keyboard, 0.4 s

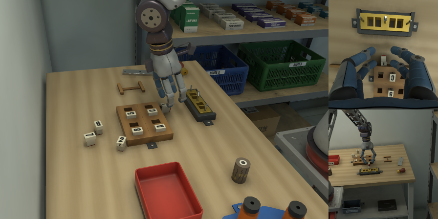R 48 446 721, 23 97 10, 39 0 -92, 33, tips 18 -25 147, 18 25 147, -18 25 147, -18 -25 147. Base. Camera 1299, 4 57 82, 100 -6 0

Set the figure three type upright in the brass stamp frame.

> f26
